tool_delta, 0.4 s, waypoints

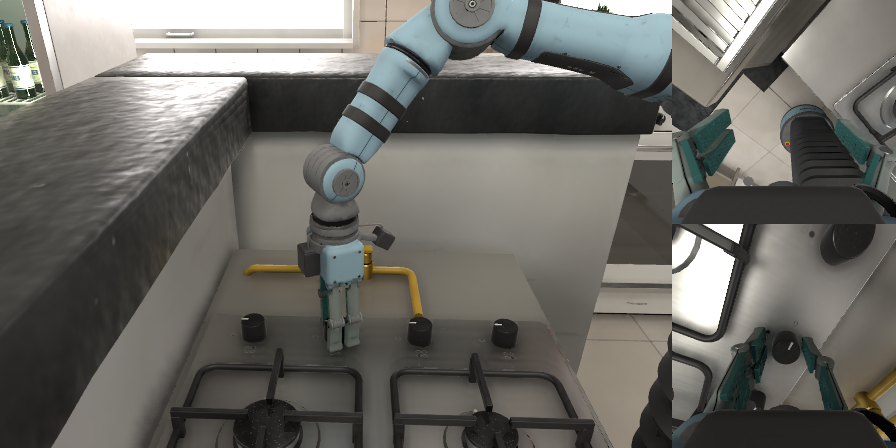R -4 463 600, 0 100 0, -39 0 92, 46. L 344 360 -48, 0 100 0, -68 0 74, 120. Camera 488, 0 45 89, 100 1 0

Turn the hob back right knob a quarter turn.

R500500500500500500477 L500500500
